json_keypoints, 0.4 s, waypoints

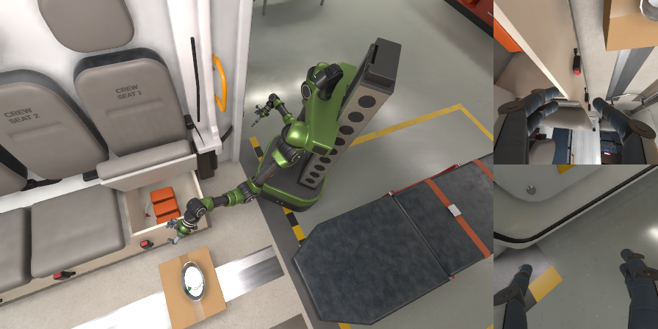R 437 -341 155, 51 14 -85, 15 -99 -8, 126, tips 0 -75 146, 12 74 147, -12 74 147. L 489 790 471, 60 31 -73, -48 87 -3, 50, tips 0 34 145, 12 -33 147, -12 -33 147. Camera 99 941 1774, 13 -46 -88, -92 -39 7
{"right": {"points": [376.4, -357.9, 256.6, 426.3, -268.6, 160.4, 448.4, -412.6, 149.1], "thumb": [0.0, -74.9, 145.6], "index": [11.5, 73.6, 146.7], "middle": [-11.5, 73.6, 146.7]}, "left": {"points": [416.3, 752.8, 559.5, 471.8, 820.8, 470.6, 505.6, 759.7, 472.3], "thumb": [0.0, 34.0, 145.5], "index": [11.5, -32.9, 146.9], "middle": [-11.5, -32.9, 146.9]}}

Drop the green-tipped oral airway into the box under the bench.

{"right": {"points": [376.6, -357.8, 256.7, 426.4, -268.6, 160.3, 448.5, -412.5, 149.1]}, "left": {"points": [286.4, 846.0, 498.0, 323.6, 912.1, 398.6, 365.0, 855.9, 401.3], "thumb": [0.0, 34.1, 145.4], "index": [11.5, -33.0, 146.8], "middle": [-11.5, -33.0, 146.9]}}
